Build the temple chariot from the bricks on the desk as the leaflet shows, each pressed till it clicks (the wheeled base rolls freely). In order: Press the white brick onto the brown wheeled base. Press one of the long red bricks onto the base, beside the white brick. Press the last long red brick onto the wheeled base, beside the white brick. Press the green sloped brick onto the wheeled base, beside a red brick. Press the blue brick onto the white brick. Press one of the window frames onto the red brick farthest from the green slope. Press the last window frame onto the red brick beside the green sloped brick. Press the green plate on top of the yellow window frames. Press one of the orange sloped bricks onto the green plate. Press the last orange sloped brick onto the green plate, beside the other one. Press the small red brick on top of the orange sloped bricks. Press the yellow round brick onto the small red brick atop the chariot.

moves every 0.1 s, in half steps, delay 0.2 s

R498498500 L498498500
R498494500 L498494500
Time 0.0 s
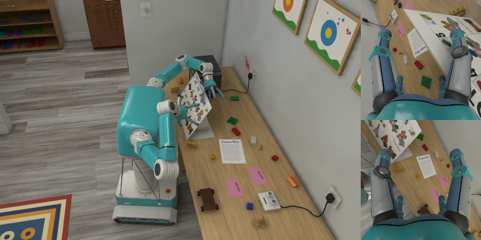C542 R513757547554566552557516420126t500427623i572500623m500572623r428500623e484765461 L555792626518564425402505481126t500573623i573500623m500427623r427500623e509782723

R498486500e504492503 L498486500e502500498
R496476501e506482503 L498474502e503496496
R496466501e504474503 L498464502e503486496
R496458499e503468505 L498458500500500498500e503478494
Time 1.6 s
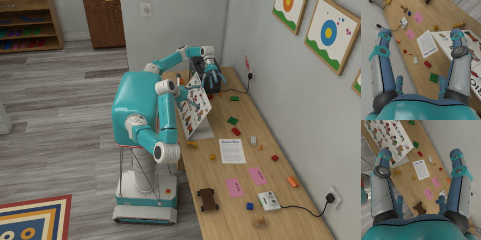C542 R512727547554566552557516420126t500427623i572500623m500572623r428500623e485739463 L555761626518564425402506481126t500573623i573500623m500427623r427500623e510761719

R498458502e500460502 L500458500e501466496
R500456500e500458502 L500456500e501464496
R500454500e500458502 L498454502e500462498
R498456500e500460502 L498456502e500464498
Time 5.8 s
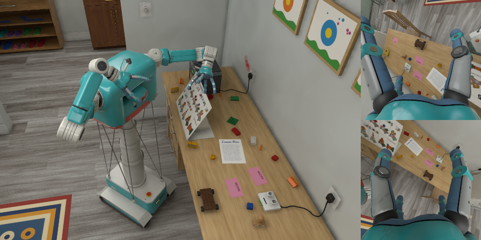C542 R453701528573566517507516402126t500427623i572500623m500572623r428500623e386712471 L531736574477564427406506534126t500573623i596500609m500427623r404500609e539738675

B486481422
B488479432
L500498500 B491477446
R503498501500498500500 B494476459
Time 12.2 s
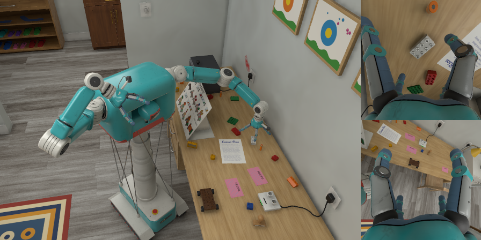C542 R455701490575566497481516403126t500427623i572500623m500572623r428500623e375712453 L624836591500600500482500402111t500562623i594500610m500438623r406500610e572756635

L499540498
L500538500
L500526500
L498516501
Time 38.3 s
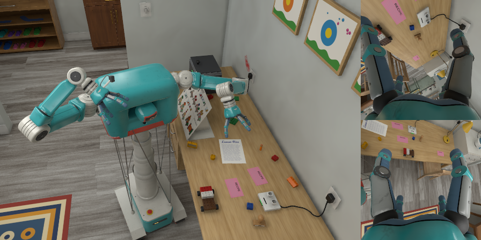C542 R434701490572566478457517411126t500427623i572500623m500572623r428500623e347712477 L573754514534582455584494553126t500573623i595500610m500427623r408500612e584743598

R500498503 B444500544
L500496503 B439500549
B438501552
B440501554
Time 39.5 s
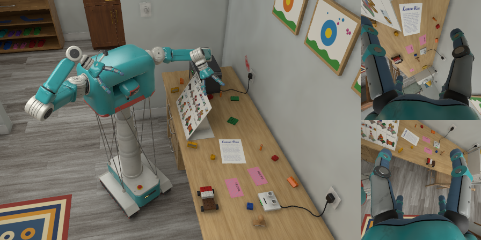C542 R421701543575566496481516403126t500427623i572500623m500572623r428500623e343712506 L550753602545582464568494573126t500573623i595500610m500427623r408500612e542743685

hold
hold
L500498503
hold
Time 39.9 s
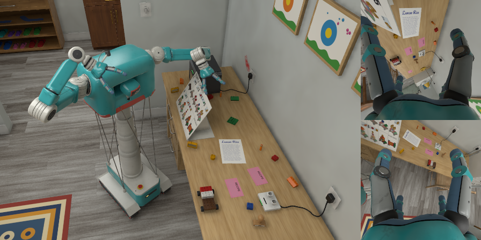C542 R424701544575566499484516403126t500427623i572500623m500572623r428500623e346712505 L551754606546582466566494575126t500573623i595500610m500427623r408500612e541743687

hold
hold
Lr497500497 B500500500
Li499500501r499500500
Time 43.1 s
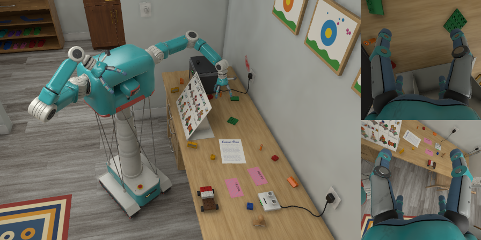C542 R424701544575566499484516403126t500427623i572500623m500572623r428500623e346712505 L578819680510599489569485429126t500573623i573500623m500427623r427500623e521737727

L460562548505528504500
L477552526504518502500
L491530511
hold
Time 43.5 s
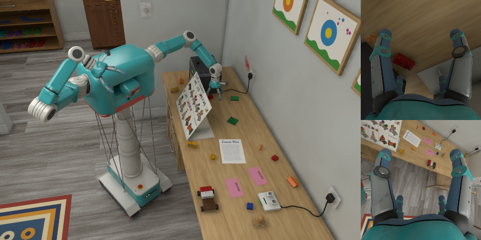C542 R424701544575566499484516403126t500427623i572500623m500572623r428500623e346712505 L567834694503600493545493411126t500573623i573500623m500427623r427500623e516741732

L498498501
hold
L498498501
L494500509494500499500
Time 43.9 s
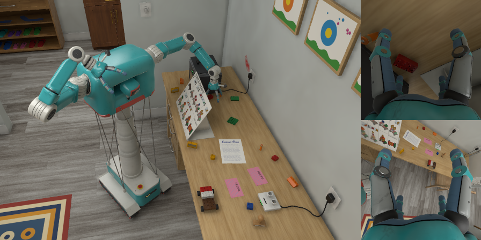C542 R424701544575566499484516403126t500427623i572500623m500572623r428500623e346712505 L566838695503600494542494410126t500573623i573500623m500427623r427500623e515744733

L491504519490498497500
L491514519493498497500
L494524509496498498500
L500528503
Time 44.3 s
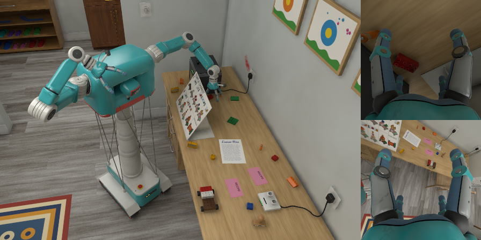C542 R424701544575566499484516403126t500427623i572500623m500572623r428500623e346712505 L565839697504600491543490410126t500573623i573500623m500427623r427500623e513743734

L501528502
L500522500
L500512500
L500504497
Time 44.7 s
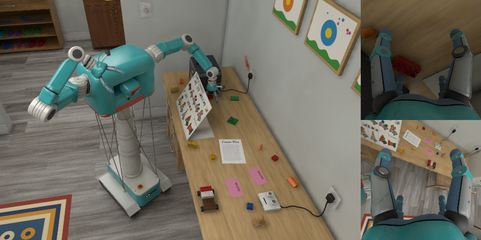C542 R424701544575566499484516403126t500427623i572500623m500572623r428500623e346712505 L564845698505599489543488411126t500573623i573500623m500427623r427500623e512748735

L503500493
L508498484
L512498475
L514496471
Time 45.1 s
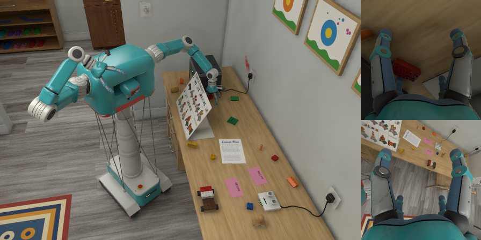C542 R424701544575566499484516403126t500427623i572500623m500572623r428500623e346712505 L564847697505599489543488411126t500573623i573500623m500427623r427500623e513751734

L515496470
L515498470
L514498468
L514498468
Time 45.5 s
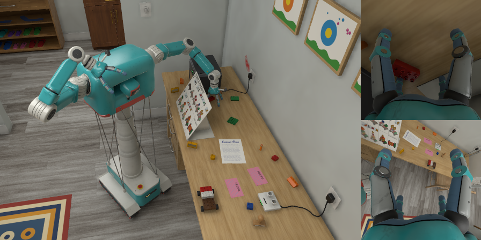C542 R424701544575566499484516403126t500427623i572500623m500572623r428500623e346712505 L568847691505599490543488411126t500573623i573500623m500427623r427500623e515754731

L515498470
L514498471
L514496471
L509498479
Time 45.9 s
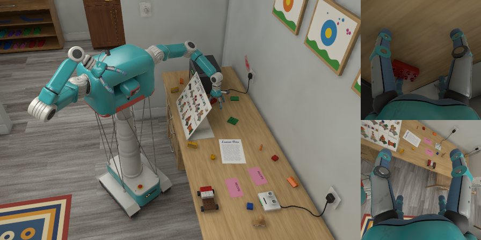C542 R424701544575566499484516403126t500427623i572500623m500572623r428500623e346712505 L571847684505599489543488411126t500573623i573500623m500427623r427500623e518757727

L505496487
L500486497
L496472505
L496454508
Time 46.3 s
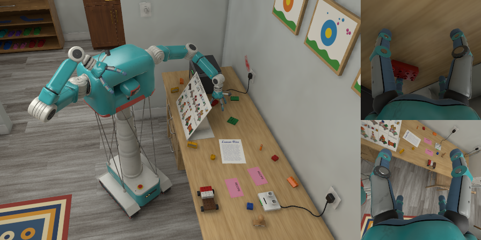C542 R424701544575566499484516403126t500427623i572500623m500572623r428500623e346712505 L573847679505599489543488411126t500573623i573500623m500427623r427500623e520760724

L498442504
L498460501
L498486501
hold
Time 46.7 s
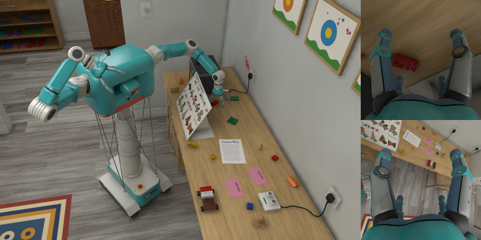C542 R424701544575566499484516403126t500427623i572500623m500572623r428500623e346712505 L573838680505599489543488411126t500573623i573500623m500427623r427500623e520752726

hold
hold
Li504500498r497500499
Li511500494r489500495
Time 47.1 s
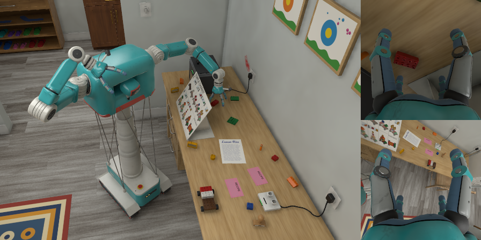C542 R424701544575566499484516403126t500427623i572500623m500572623r428500623e346712505 L573837680505599489543488411126t500573623i573500623m500427623r427500623e520751727

Li517500490r486500493
Lr486500491
Li511500492r489500493
Li508500494r491500493
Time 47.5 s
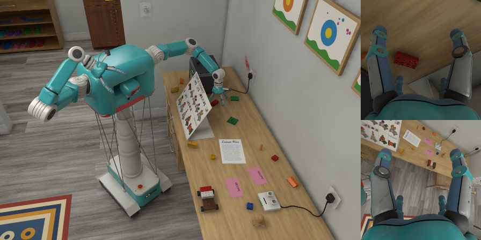C542 R424701544575566499484516403126t500427623i572500623m500572623r428500623e346712505 L573837680505599489543488411126t500573623i582500618m500427623r417500619e520751727

Li506500495r493500494
Li504500497
L498494501500504500500t500496500m500505500r498500498
L497482507502522499500t500494500m500506500
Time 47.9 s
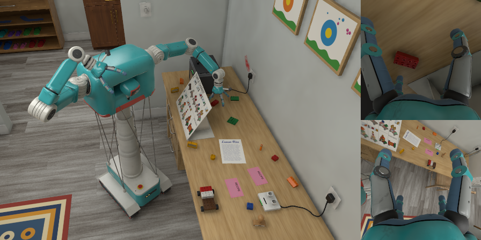C542 R424701544575566499484516403126t500427623i572500623m500572623r428500623e346712505 L573837680505599489543488411126t500573623i594500610m500427623r406500610e520751727

L496468515505542497500m500505500
L494462519508554497500t500496500m500505500
L494466519508560497500t500497500m500504500
L494474519508562497500t500497500
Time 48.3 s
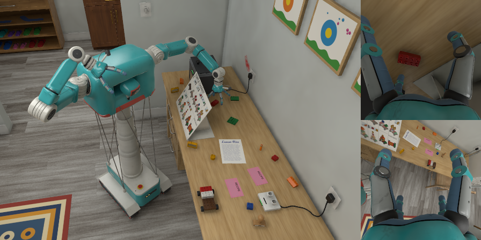C542 R424701544575566499484516403126t500427623i572500623m500572623r428500623e346712505 L572833682504599490528490404120t500567623i596500609m500433623r404500608e520747727

L492482520507562500500t500497501m500507501r500500501e496484505
L494496519507562500500t500486502i497500503m500522501r503500503
L494512519506562498500t500498501i499500500m500505501r501500501
L494530519506562501500t500503499i501500499m500493499r500500499
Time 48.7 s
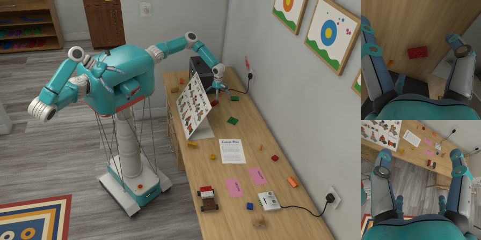C542 R424701544575566499484516403126t500427623i572500623m500572623r428500623e346712505 L571828686502600495481495402111t500563623i596500609m500438623r403500608e519740728

L494542519506556501500
L496550512503540500500i503500497r497500497
L497550507503526500500
L498530504
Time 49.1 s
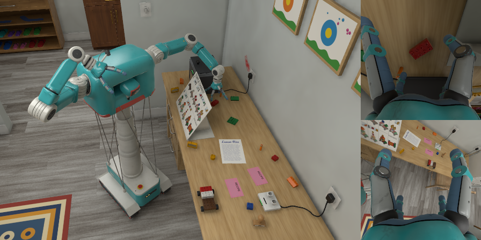C542 R424701544575566499484516403126t500427623i572500623m500572623r428500623e346712505 L570834690500600499440499420107t500562624i594500610m500441624r407500611e519745729

L500506503500502500500i503500497
hold
L500496500
L500500500t500495500i502500498m500504500r497500498
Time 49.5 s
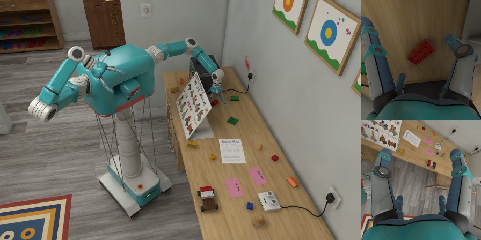C542 R424701544575566499484516403126t500427623i572500623m500572623r428500623e346712505 L569841691500600500431500428111t500562623i594500610m500438623r406500611e519751728

L498510501t500488500m500512500
L498520504
L500526503t500492500m500511500
L498526501499500498500t500496500m500512500
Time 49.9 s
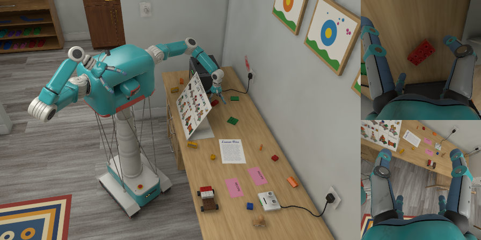C542 R424701544575566499484516403126t500427623i572500623m500572623r428500623e346712505 L569842691500600500431500428106t500560623i594500611m500440623r405500610e519751728

L500518500t500496500m500512500
L498510501t500495500m500512500
L500504500t500493500m500512500
Lt500492500m500505500
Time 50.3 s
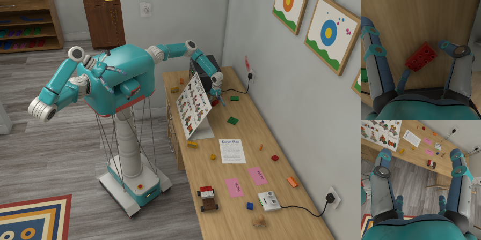C542 R424701544575566499484516403126t500427623i572500623m500572623r428500623e346712505 L569848692500600500431500428078t500549623i594500611m500457623r404500608e518756727

Lt500489500m500506500
Lt500489500
Lt500488497i501500499m500522493r502500502
Lt500476490i499500501m500541478r505500504
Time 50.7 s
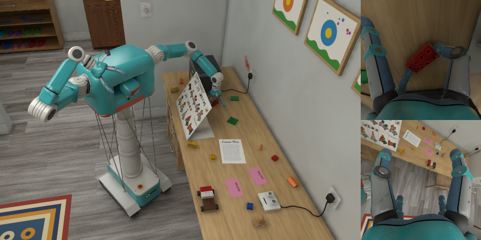C542 R424701544575566499484516403126t500427623i572500623m500572623r428500623e346712505 L569849692500600500431500428061t500540623i594500611m500465624r404500608e518757727

Lt500466483i496500503m500550464
Lt500465483i495500504m500547467r505500504
Lt500463482i495500504m500547467r505500504
Li495500504r505500504
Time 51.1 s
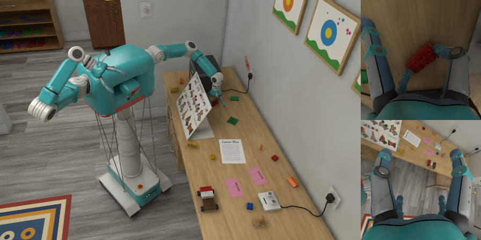C542 R424701544575566499484516403126t500427623i572500623m500572623r428500623e346712505 L569849692500600500431500428057t500538623i592500613m500468623r408500612e518757727

Lm500548467r506500504
Lr506500504
L500490500
L504458492r505500503
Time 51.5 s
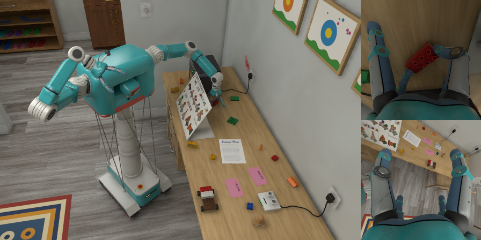C542 R424701544575566499484516403126t500427623i572500623m500572623r428500623e346712505 L569849692500600500431500428056t500538623i587500616m500468622r412500615e518757727

L509426479498502497500
L522410458495504493500
L531410439494504495500
L537416427491504494500
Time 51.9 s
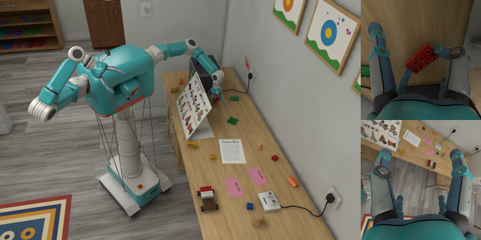C542 R424701544575566499484516403126t500427623i572500623m500572623r428500623e346712505 L570843690501600499431500428056t500538623i585500617m500468623r418500619e519750727

L538424422489502491500
L531426415490504490500
L519426413490504490500r502500501
L508426411490504490500
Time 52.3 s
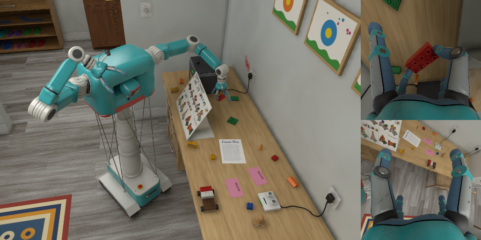C542 R424701544575566499484516403126t500427623i572500623m500572623r428500623e346712505 L578822674507599492429500430056t500538623i585500617m500468623r420500620e523745723

L498428411490504490500e519506472
L490428409490504490500
L483428409489504491500
L474430411489504491500
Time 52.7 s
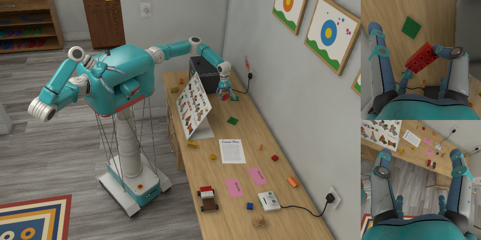C542 R424701544575566499484516403126t500427623i572500623m500572623r428500623e346712505 L581808656514598486427500432056t500538623i585500617m500468623r421500621e528745717

L466432414490504490500
L458434417490504490500
L454432420490504490500
L447428425490504490500
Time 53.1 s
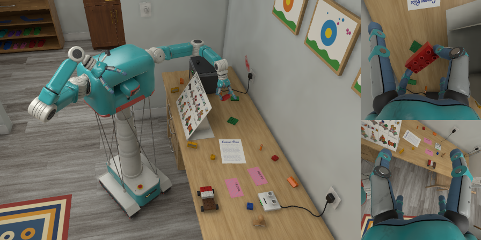C542 R424701544575566499484516403126t500427623i572500623m500572623r428500623e346712505 L576791633521595477425501434056t500538623i585500617m500468623r421500621e532745710

L440428429491504491500
L434428434491504491500
L430428442490504490500
L424428448490504490500e517496444
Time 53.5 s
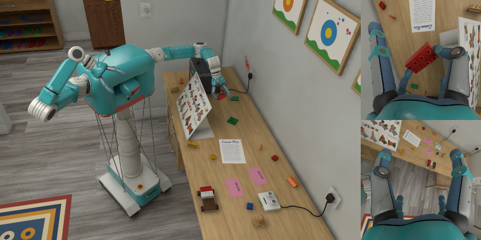C542 R424701544575566499484516403126t500427623i572500623m500572623r428500623e346712505 L566778617527592471423502436056t500538623i585500617m500468623r421500621e537745700

L422430452490502490500
L423434456490502490500
L425438463491504491500e511472439
L434448473494504492500e508458455
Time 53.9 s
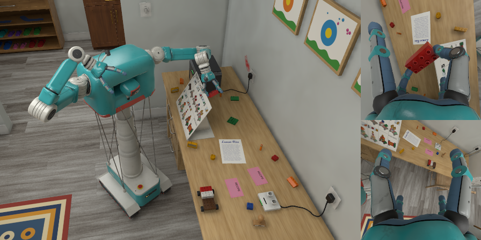C542 R424701544575566499484516403126t500427623i572500623m500572623r428500623e346712505 L548760603534586463422504438056t500538623i585500617m500468623r421500621e541743688

L451460483497502495500e503456466
L474478491e504474485
hold
hold
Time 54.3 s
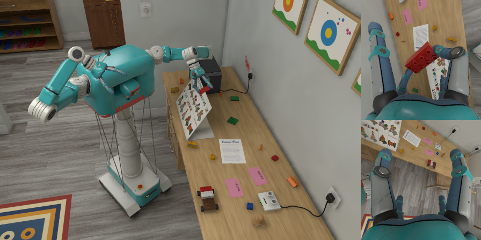C542 R424701544575566499484516403126t500427623i572500623m500572623r428500623e346712505 L535749596539582458421506439056t500538623i585500617m500468623r421500621e542735677

hold
L498496501499500498500
B506500495
B516500485
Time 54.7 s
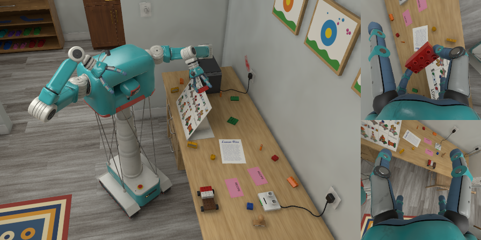C542 R424701544575566499484516403126t500427623i572500623m500572623r428500623e346712505 L534748595538582458421506439056t500538623i585500617m500468623r421500621e542734677

B527499473
L503502490 B537499462
B546498454
R500498500 B554497447
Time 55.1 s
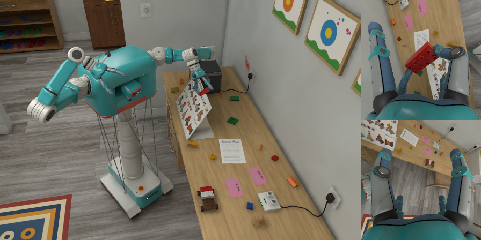C542 R425701539575566496480516403126t500427623i572500623m500572623r428500623e346712502 L536748586537582456419506442056t500538623i585500617m500468623r421500621e548734667

B560495445
R499500493 B563495444
B565494445
B564493451
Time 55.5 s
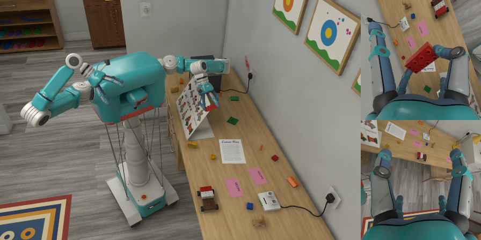C542 R425701518573566484465516408126t500427623i572500623m500572623r428500623e340712495 L542748547530582451410506456056t500538623i585500617m500468623r421500621e567734626

B561491458
B555491466
B548490477
B539489486
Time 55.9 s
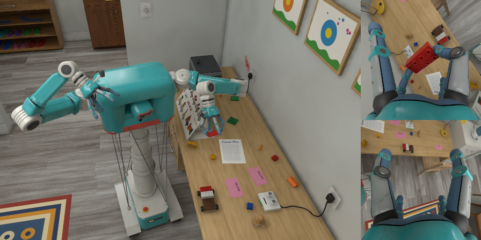C542 R421701498569566471449516415126t500427623i572500623m500572623r428500623e333712490 L542748505520582446404506473056t500538623i585500617m500468623r421500621e581734571

R501496507 L501496507 B529488495
B518487505
hold
R498496508
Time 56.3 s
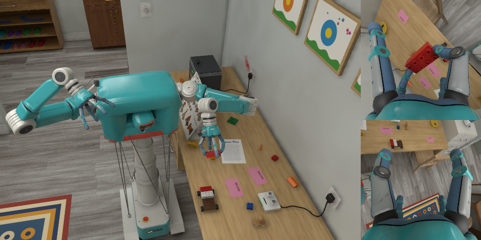C542 R417701479565566462438517424126t500427623i572500623m500572623r428500623e329712485 L537749469513582444401506487056t500538623i585500617m500468623r421500621e585734537

hold
hold
hold
hold
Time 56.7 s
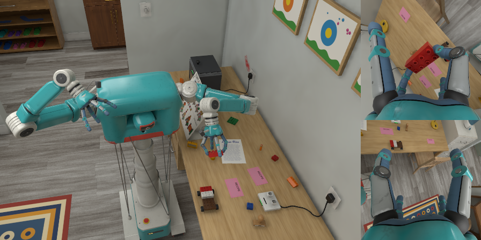C542 R419701478566566464440516421126t500427623i572500623m500572623r428500623e332712480 L540748472514582444402506484056t500538623i585500617m500468623r421500621e586734540

hold
L498496504
hold
hold
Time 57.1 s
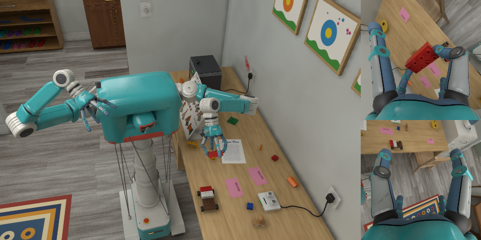C542 R419701478566566464440516422126t500427623i572500623m500572623r428500623e332712480 L540748472514582445402506484056t500538623i585500617m500468623r421500621e586734540

L500540500508500502500 B500500500
L500584500518500505500
L501606498521500506500
L503612499523500507500
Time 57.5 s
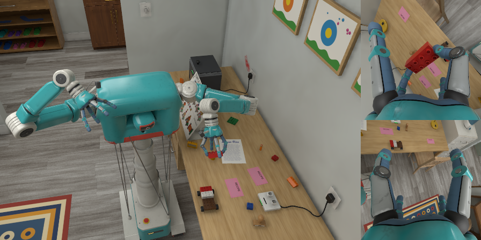C542 R419701478566566464440516422126t500427623i572500623m500572623r428500623e332712480 L540752472514583447402506484056t500538623i585500617m500468623r421500621e586736540

L502616501523500507500
L502618501523500507500
L501616498523500507500
L501616498523500507500
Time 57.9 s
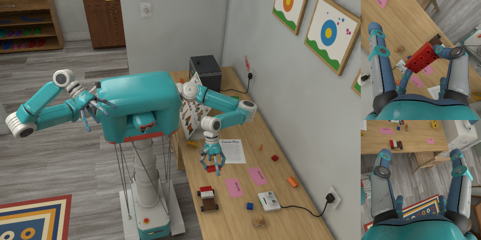C542 R419701477566566464440516422126t500427623i572500623m500572623r428500623e332712480 L540778472509592462401504485056t500538623i585500617m500468623r421500621e586747540

L500618500523500507500
L500618500523500507500
L501614498521500506500
L501606498520500505500
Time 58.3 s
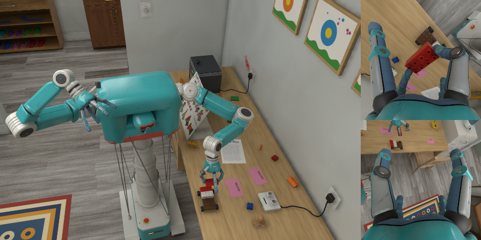C542 R419701477566566464440516422126t500427623i572500623m500572623r428500623e332712480 L540801472505597478401501485056t500538623i585500617m500468623r421500621e583759540

L500586500518500505500
L502564501513500505500
L500532500
L499508502
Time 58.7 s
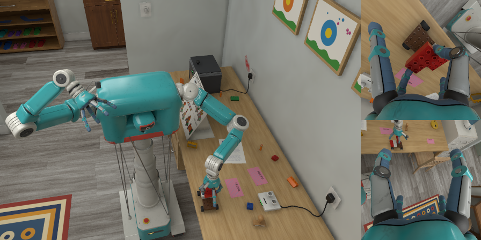C542 R419701477566566464440516422126t500427623i572500623m500572623r428500623e332712480 L541829472500600496401499485056t500538623i585500617m500468623r421500621e577769537

hold
hold
Li507500494r494500496
Li508500494r486500491
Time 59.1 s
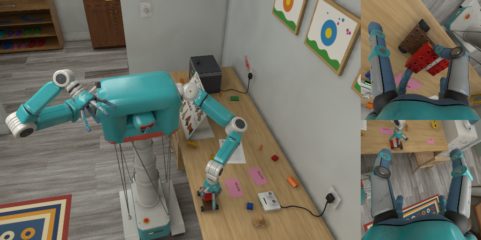C542 R419701478566566464440516422126t500427623i572500623m500572623r428500623e332712480 L541833472498600498401498485056t500538623i585500617m500468623r421500621e576771536

Li509500492r485500489
Li509500492r487500489
hold
Li506500494r493500494
